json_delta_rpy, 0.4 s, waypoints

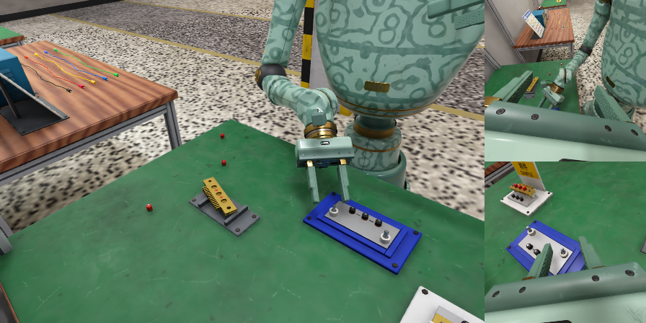R 492 -13 60, 74 41 -54, 49 -87 0, 47. L 376 108 374, -22 -89 -39, -88 35 -30, 110. Camera 977 81 489, -70 -42 -58, -48 88 -6

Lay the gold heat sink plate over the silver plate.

{"right": {"position": {"x": 29.0, "y": -157.1, "z": 7.7}, "rotation": {"roll": -0.8, "pitch": 1.8, "yaw": 16.5}, "grip": 0.55}, "left": {"position": {"x": 0.0, "y": -0.3, "z": 0.1}}}
